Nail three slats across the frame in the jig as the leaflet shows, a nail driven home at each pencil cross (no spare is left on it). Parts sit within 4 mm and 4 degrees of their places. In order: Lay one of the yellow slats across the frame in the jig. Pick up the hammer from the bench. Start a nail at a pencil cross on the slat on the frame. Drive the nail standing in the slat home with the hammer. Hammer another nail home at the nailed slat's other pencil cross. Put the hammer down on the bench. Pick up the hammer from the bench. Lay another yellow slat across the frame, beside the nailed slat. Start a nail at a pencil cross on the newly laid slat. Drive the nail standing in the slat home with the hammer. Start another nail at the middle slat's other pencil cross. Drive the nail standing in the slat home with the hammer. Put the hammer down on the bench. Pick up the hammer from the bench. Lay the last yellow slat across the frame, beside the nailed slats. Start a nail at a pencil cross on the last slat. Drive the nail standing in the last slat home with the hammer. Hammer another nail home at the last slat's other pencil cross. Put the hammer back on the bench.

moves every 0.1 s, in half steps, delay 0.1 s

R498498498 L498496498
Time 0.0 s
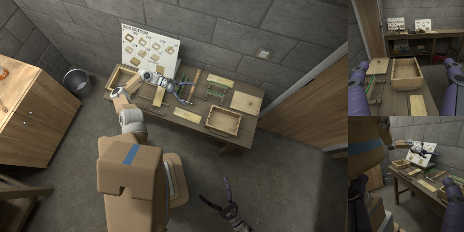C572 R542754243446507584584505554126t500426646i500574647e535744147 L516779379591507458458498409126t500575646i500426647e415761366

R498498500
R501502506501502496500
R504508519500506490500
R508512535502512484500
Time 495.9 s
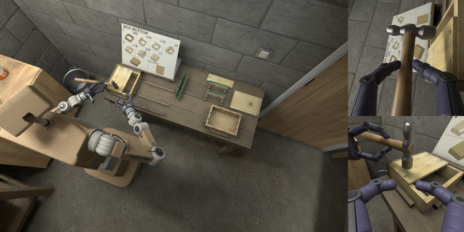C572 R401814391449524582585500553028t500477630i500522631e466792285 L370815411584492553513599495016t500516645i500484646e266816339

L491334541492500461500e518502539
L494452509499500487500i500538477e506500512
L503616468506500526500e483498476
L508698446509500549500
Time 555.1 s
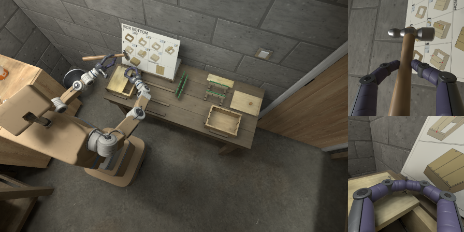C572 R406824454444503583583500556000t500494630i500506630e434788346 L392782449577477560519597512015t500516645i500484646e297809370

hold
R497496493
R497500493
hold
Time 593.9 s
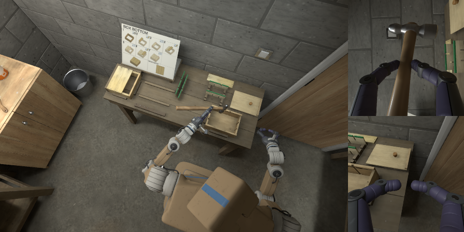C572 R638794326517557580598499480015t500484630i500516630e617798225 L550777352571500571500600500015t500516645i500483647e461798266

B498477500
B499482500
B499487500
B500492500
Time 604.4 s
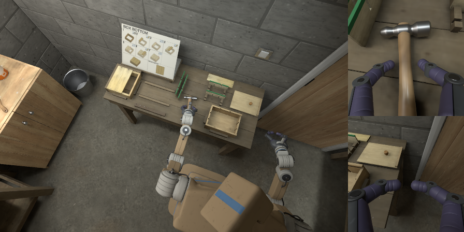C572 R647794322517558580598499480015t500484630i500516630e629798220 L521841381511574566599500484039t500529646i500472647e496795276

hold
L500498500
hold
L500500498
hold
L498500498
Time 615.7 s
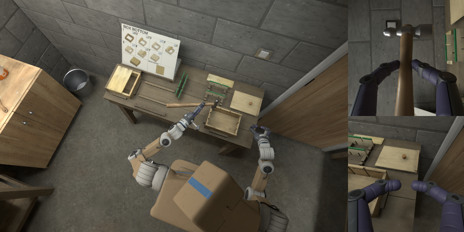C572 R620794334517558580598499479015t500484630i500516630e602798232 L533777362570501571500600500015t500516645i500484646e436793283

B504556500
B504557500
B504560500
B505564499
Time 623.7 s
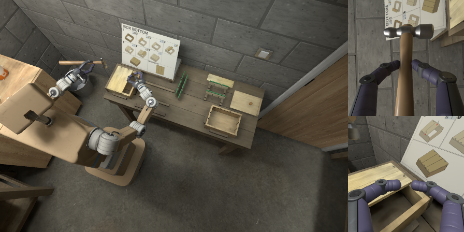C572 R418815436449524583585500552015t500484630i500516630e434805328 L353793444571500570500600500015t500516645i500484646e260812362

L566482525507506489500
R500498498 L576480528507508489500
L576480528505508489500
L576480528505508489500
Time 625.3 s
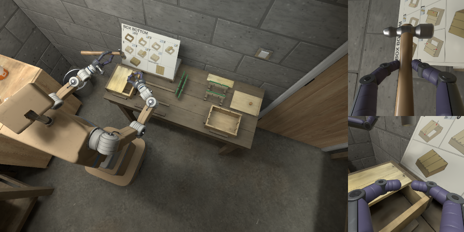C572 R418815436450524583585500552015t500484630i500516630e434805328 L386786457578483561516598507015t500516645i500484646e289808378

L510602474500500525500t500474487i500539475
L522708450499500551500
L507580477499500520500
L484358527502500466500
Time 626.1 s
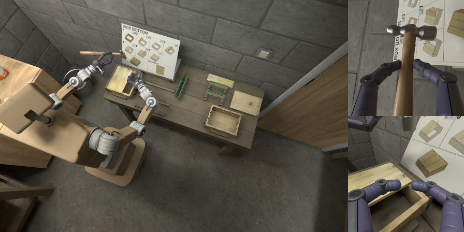C572 R418815436450524583585500552015t500484630i500516630e434805328 L387796455579490561508599507015t500518646i500486645e288809376

L507580477499500520500
L483354529502500466500t500472486i500538477e501484533
L476316542502500457500i500534479e503478542
L489418514i500537477
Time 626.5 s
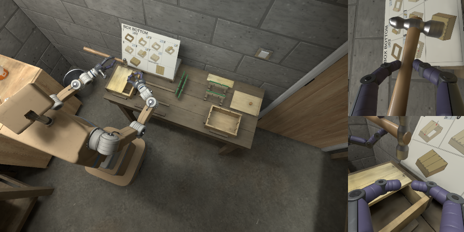C572 R418815436450524583585500552015t500484630i500516630e434805328 L386791456578486561512599508016t500518646i500485646e288809376

L507588477499500520500
L524708450499500551500
L508588475499500520500
L484358527502500466500
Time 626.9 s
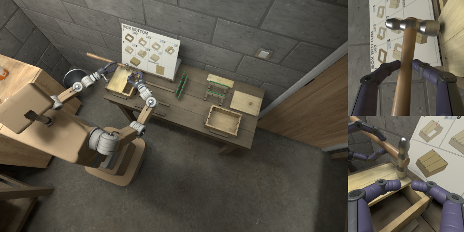C572 R418815436450524583585500552015t500484630i500516630e434805328 L389813451580501560494600506015t500518646i500486645e288810374

L478312542502500457500
L488416516
L507588477499500520500
L524708448499500551500
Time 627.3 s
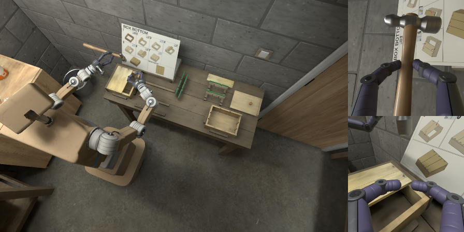C572 R418815436450524583585500552015t500484630i500516630e434805328 L386789457578485561513599507015t500518646i500486646e289808378

L507584477499500520500
L483352529502500464500
L476314542502500455500e503478540
L486408515
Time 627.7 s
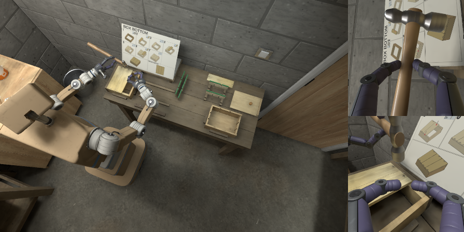C572 R418815436450524583585500552015t500484630i500516630e434805328 L386788457578485560514599507015t500518646i500486646e289808378

L496482501
L498492498
L498494498
hold
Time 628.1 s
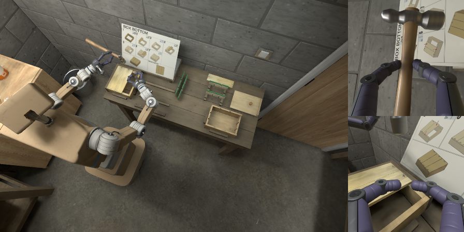C572 R418815436450524583585500552015t500484630i500516630e434805328 L386786457578484560515599507015t500518646i500486646e288808378

L498496500
L503494513490500498500
L509492531476502497500
L511490542470502497500
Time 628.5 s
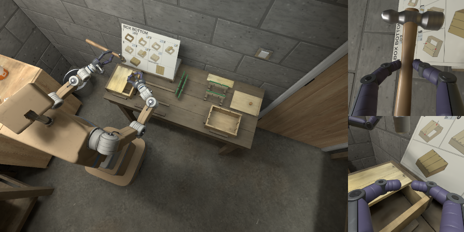C572 R418815436450524583585500552015t500484630i500516630e434805328 L386786460578486561516599502015t500518646i500486646e289807379

L511492543469502499500
L506494526480502499500
L500494508
L498494498498500500500
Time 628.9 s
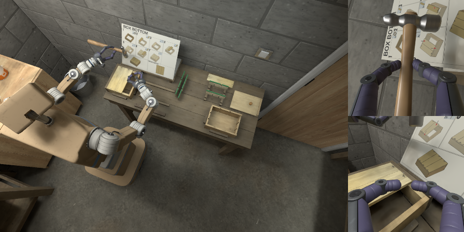C572 R418815436450524583585500552015t500484630i500516630e434805328 L388786467579497561516597484015t500518646i500486646e293802385

hold
hold
Lt500471485i500536478
hold
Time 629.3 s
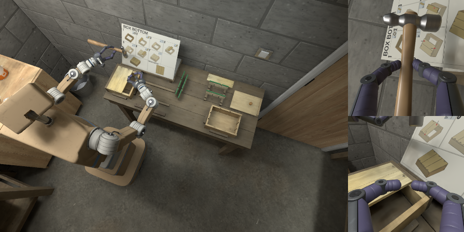C572 R418815436450524583585500552015t500484630i500516630e434805328 L388786467579498561515598484015t500518646i500486646e293802386

hold
L497496497
hold
hold
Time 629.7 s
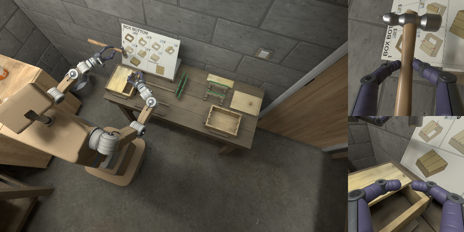C572 R418815436450524583585500552015t500484630i500516630e434805328 L388786467579498561515598484015t500518646i500486646e293802386

hold
hold
L499518494502500502500
L502626466512500527500
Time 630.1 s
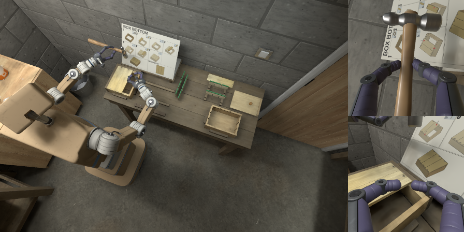C572 R418815436450524583585500552015t500484630i500516630e434805328 L388786467579498561515598484015t500518646i500486646e293802386

L500702445518500545500
L497542485504500509500
L497330540484500463500
L496322542484500461500
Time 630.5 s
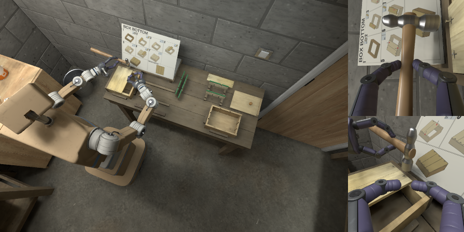C572 R418815436450524583585500552015t500484630i500516630e434805328 L388802463579503562504599489016t500518646i500485646e291806380

L495432511
hold
hold
hold
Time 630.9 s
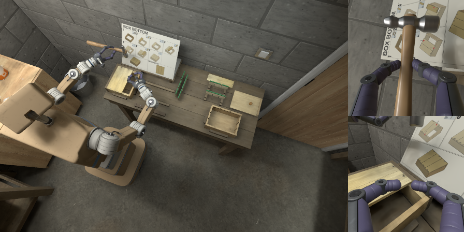C572 R418815436450524583585500552015t500484630i500516630e434805328 L388786467579498561515597484015t500517646i500485646e294802385

hold
L489496485510500492500
L482496473517498488500
L485498476512498491500
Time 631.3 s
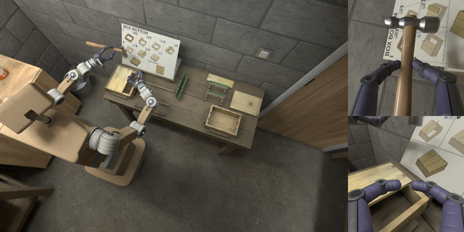C572 R418815436449524583585500552015t500484630i500516630e434805328 L387786465579493561518598488015t500517646i500485646e293803384

L493516484506500501500
L506626466507500530500
L512700447512500548500
L499540485502500509500
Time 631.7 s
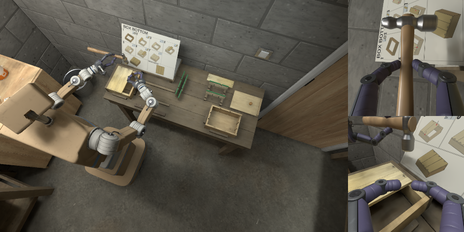C572 R418815436450524583585500552015t500484630i500516630e434805328 L387805459579499561505600495015t500517646i500485646e290807379

L490334537490500461500e510476539
L489328540492500461500e513472544
L496452509498500489500
L505616468506500528500
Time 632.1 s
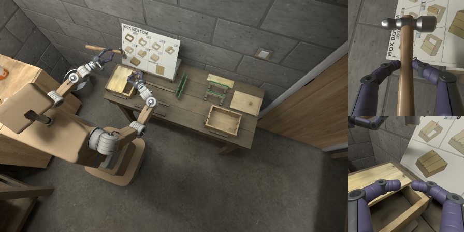C572 R418815436450524583585500552015t500484630i500516630e434805328 L386788463578490562519598493015t500517646i500485646e291806381

L511698445510500547500
L499538485503500507500
L489332539491500459500
L488322542491500459500
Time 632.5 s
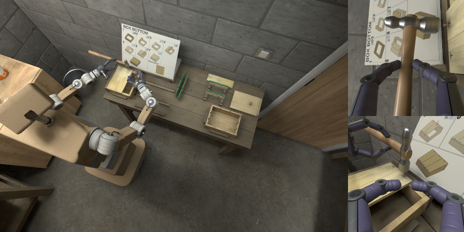C572 R418815436450524583585500552015t500484630i500516630e434805328 L387802460579496562508600495016t500517646i500485646e289809376

L493426513
hold
L498494498
hold
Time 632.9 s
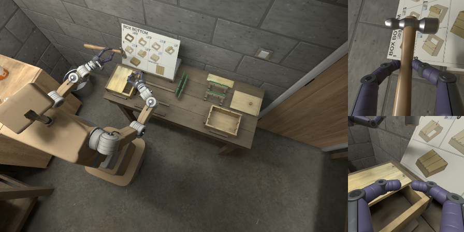C572 R418815436450524583585500552015t500484630i500516630e434805328 L386786463578489562520598492015t500517646i500485646e291806381

hold
L497498495501500494500
L497500493504500493500
L497500493
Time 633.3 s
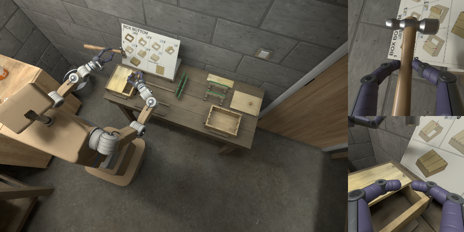C572 R418815436450524583585500552015t500484630i500516630e434805328 L386787463578487562522597493015t500517646i500485646e291806380

L500518492502500502500
L506624466505500530500
L510700447509500549500
L499538485502500509500
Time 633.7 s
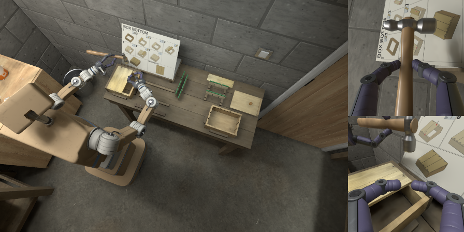C572 R418815436450524583585500552015t500484630i500516630e434805328 L387806458579496561508600496015t500517646i500485646e290808378

L490336537492500461500i500539476
L489324540493500459500i500536478
L496444509497502487500i500538476
L505618468504500528500e485512486
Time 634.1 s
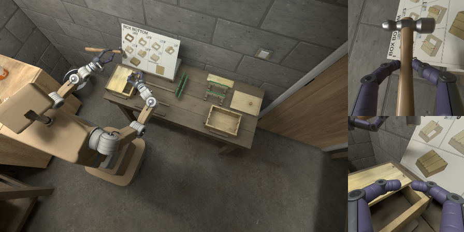C572 R418815436450524583585500552015t500484630i500516630e434805328 L386788463578486561522597494015t500517645i500485646e292807379

L510698447510500547500
L499540485504500509500
L489334539493500459500
L488324542493500459500t500471485i500536478
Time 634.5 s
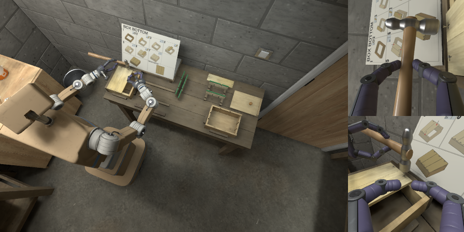C572 R418815436450524583585500552015t500484630i500516630e434805328 L386803459579494561511599496016t500517646i500485646e289809376

L494448509499500487500
L506618466506500528500
L511700445509500549500
L499540485502500511500
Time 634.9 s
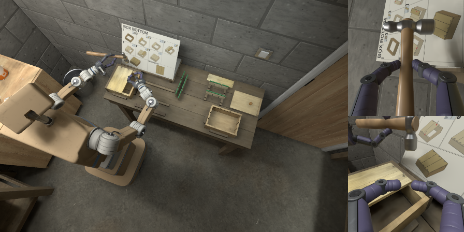C572 R418815436450524583585500552015t500484630i500516630e434805328 L387811457579499561503600497015t500516645i500484647e290809375

L489332539493500459500i500539476
L488326542493500459500i500536477
L494448509497500487500i500538476
L506618466506500528500
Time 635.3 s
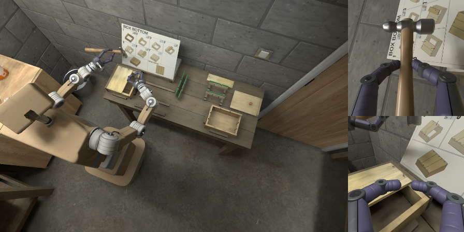C572 R418815436450524583585500552015t500484630i500516630e434805328 L386788463578486562522597494015t500517645i500485646e292806380

L511698445512500548500
L499542485502500511500
L489332539490500461500e510476539
L489328540493500459500e511474542
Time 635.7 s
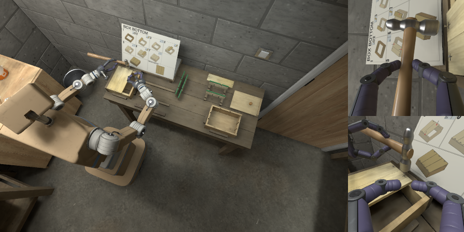C572 R418815436450524583585500552015t500484630i500516630e434805328 L386802459579494561511599496016t500517645i500485646e290809375

L493426515e508488518
Le503498503
hold
hold
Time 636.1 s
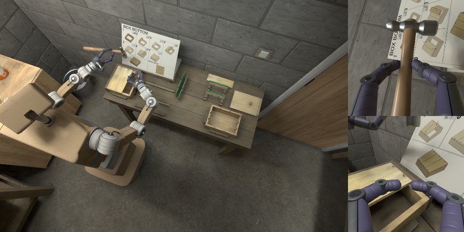C572 R418815436450524583585500552015t500484630i500516630e434805328 L386787463577486562523597494015t500517645i500485646e291806380

hold
L495496493505500497500
L493496486509500496500
L495496487507500495500
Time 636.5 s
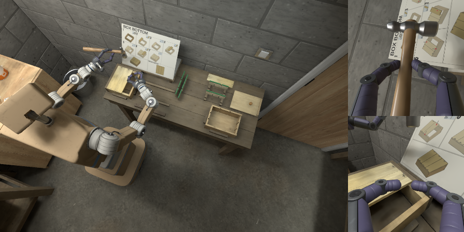C572 R418815436450524583585500552015t500484630i500516630e434805328 L385787462577484561524597496015t500517645i500485646e291807380

L499518487503500503500
L510626467503500530500
L516700450505500548500
L501538486502500509500
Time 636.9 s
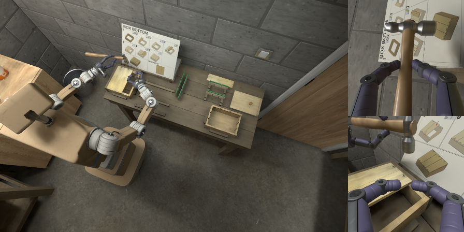C572 R418815436450524583585500552015t500484630i500516630e434805328 L386806457579493561509600499015t500517645i500485646e289809377

L488332536495500460500
L485326540495500460500
L494448509499500487500
L507618469504500528500
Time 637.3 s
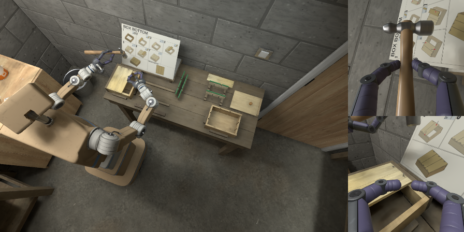C572 R418815436450524583585500552015t500484630i500516630e434805328 L385788461577482561524597498015t500517645i500485646e291807378

L514698448505500548500
L499538485500500510500
L488334536497500460500
L484326542497500458500
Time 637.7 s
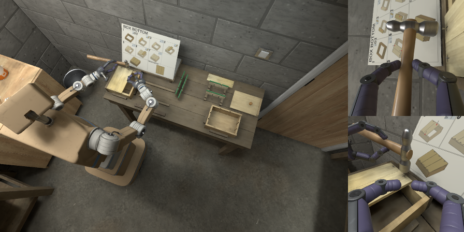C572 R418815436450524583585500552015t500484630i500516630e434805328 L386803457579491561511599499016t500517645i500484647e289810374

L494444509499500485500
L508618467502500529500
L514698446505500548500
L501544486502500511500
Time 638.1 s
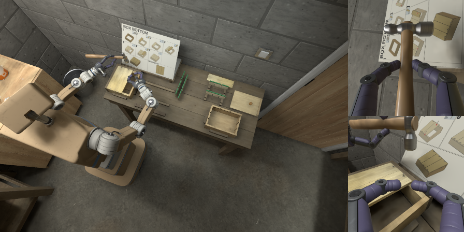C572 R418815436450524583585500552015t500484630i500516630e434805328 L387806456579494561509600499015t500517645i500485646e290809376

L487332538497500460500e508480539
L484324542497500458500e509476541
L491446510499502485500e505492513
L508620467503500530500e492512480
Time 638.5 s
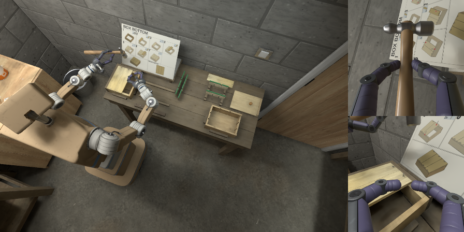C572 R418815436450524583585500552015t500484630i500516630e434805328 L385789461578483561523597498015t500517645i500485646e290808378

L514698446507500549500
L501536488502500509500
L487336538495500460500t500474487i500539475
L484322542495500458500t500472486i500537477
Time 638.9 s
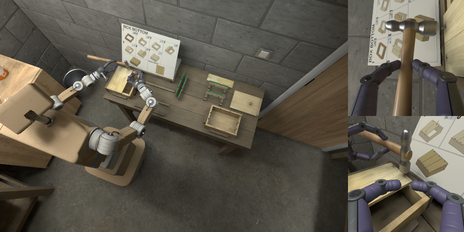C572 R418815436450524583585500552015t500484630i500516630e434805328 L386803457579491561512599500016t500517645i500485646e289810374

L491434510
hold
hold
hold
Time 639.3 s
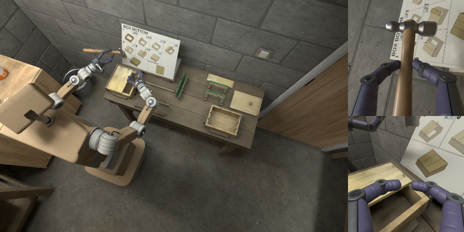C572 R418815436450524583585500552015t500484630i500516630e434805328 L385787461577482561524597498015t500517646i500485646e291807378

L498494498500500498500
hold
L498492498496500501500
L498492498493500505500
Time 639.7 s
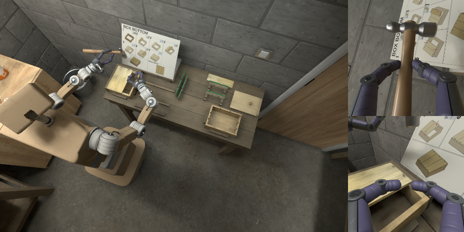C572 R418815436450524583585500552015t500484630i500516630e434805328 L385787461577483561524597497015t500517646i500485646e291807378

hold
L500516492499500506500
L510624467503500531500
L516700448505500550500
